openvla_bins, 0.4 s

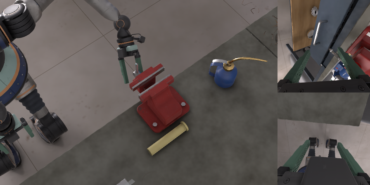R -381 157 1313, 3 44 90, -80 55 -24, 80. L -20 -50 1666, 20 97 15, 68 -3 -73, 80. Camera 2232, -3 -45 -90

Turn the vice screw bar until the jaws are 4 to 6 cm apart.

128 128 128 128 128 128 255 85 136 77 128 128 128 255
